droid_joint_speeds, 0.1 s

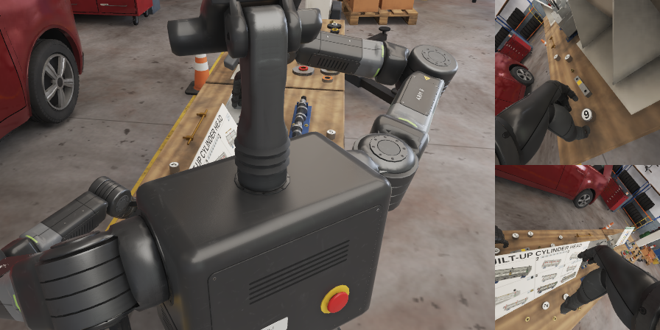R joints 103 61 -84 120 73 -83 59, 449 -237 368, 0 0 -100, 100 0 0, 96, tips 15 -12 123, 21 106 124, 4 106 125, -13 107 122, -28 104 102. L joints 55 29 -74 90 46 -53 23, 505 41 68, 0 0 -100, -77 63 0, 40, tips 15 -9 124, 15 -84 126, 6 -44 74, -10 -40 66, -21 -39 60. Torso joints 373. Base. Camera -408 240 860, 73 -40 -55, -49 -87 -1

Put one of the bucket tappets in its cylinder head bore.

[0.00, 0.00, 0.00, 0.00, 0.00, 0.00, 0.00, 0.00, 0.000, 0.000, 0.000, 0.000, 0.000, 0.000, 0.000, 0.000, 0.000, 0.000, 0.000, 0.000, 0.000, 0.000, 0.000, -0.08, -0.06, -0.03, -0.21, -0.03, 0.17, -0.10, 0.64, 0.000, -0.068, -0.001, 0.000, 0.042, 0.000, 0.000, 0.000, 0.000, 0.000, 0.000, 0.000, 0.000, 0.000, 0.000, 0.000, 0.000, 0.000, 0.00]
